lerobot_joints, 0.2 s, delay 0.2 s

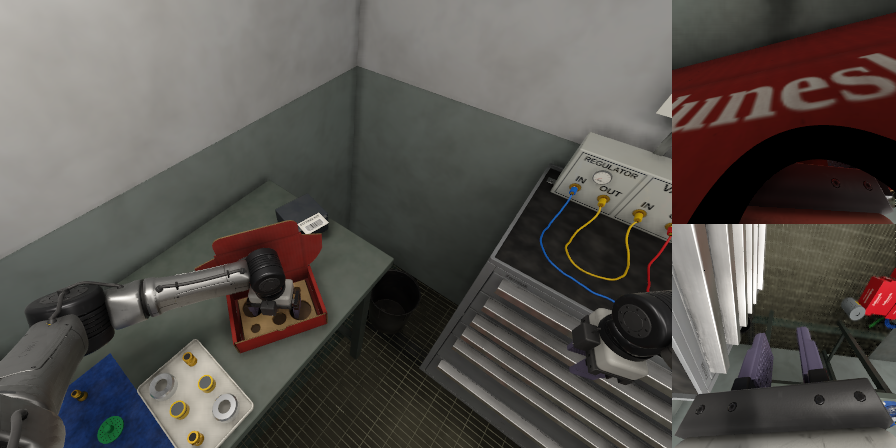R joints 79 28 -92 70 83 -80 -64, 635 -188 184, 0 0 -100, -96 -30 0, 30. L joints 17 54 -39 100 53 -81 64, 419 387 21, 0 0 -100, 56 -83 0, 94. Torso joints 442. Base. Camera 222 47 768, 52 40 -76, 61 -79 0
{"right_j1.pos": 79.2, "right_j2.pos": 28.2, "right_j3.pos": -91.6, "right_j4.pos": 70.3, "right_j5.pos": 83.3, "right_j6.pos": -80.4, "right_j7.pos": -64.5, "right_grip.pos": 32, "left_j1.pos": 17.2, "left_j2.pos": 54.4, "left_j3.pos": -38.8, "left_j4.pos": 100.1, "left_j5.pos": 53.3, "left_j6.pos": -81.2, "left_j7.pos": 64.2, "left_grip.pos": 100, "t1.pos": 441.6, "forward.pos": 0.0, "left.pos": 0.0, "turn_left.pos": 0.0}

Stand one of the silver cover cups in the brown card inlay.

{"right_j1.pos": 79.2, "right_j2.pos": 28.2, "right_j3.pos": -91.6, "right_j4.pos": 70.3, "right_j5.pos": 83.3, "right_j6.pos": -80.4, "right_j7.pos": -64.5, "right_grip.pos": 32, "left_j1.pos": 18.4, "left_j2.pos": 56.7, "left_j3.pos": -37.2, "left_j4.pos": 104.4, "left_j5.pos": 55.8, "left_j6.pos": -84.9, "left_j7.pos": 65.9, "left_grip.pos": 100, "t1.pos": 441.7, "forward.pos": 0.0, "left.pos": 0.0, "turn_left.pos": 0.0}
